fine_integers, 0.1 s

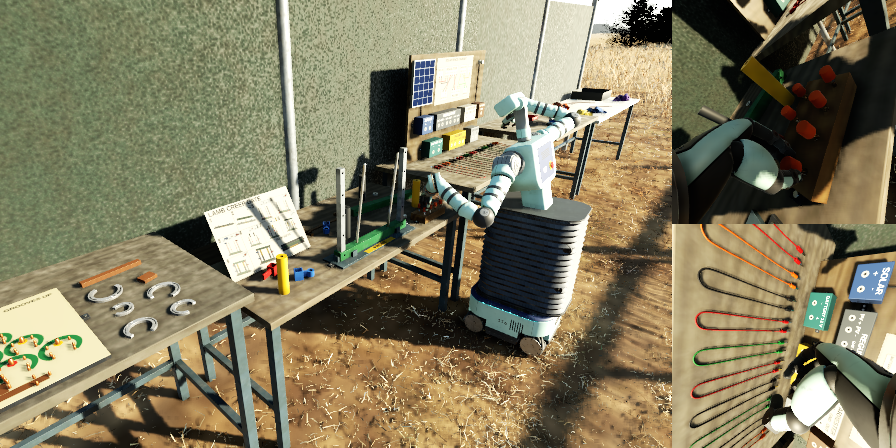R 352 -536 350, -3 -72 -69, 89 30 -35, 15, tips 14 20 90, 14 59 92, 6 36 62. L 422 380 75, 0 0 -100, -83 55 0, 14, tips 12 -26 104, 20 -52 106, 5 -53 105. Base. Camera -501 2184 883, 59 -70 -41, -77 -64 -2
35162,-53577,34973,13635,21923,-9570,1460,1403,2019,9016,1430,5864,9199,552,3613,6204,42214,37952,7510,14848,-27673,-2,1354,1243,-2623,10446,1961,-5153,10575,536,-5321,10543,0,0,0

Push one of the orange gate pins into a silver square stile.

35152,-53557,34986,13633,21928,-9578,1464,1398,2012,9017,1492,5872,9130,553,3615,6216,42251,37960,8084,14847,-27675,-4,0,1350,-3396,10243,1879,-4683,10450,540,-4921,10339,-3,-6,-1
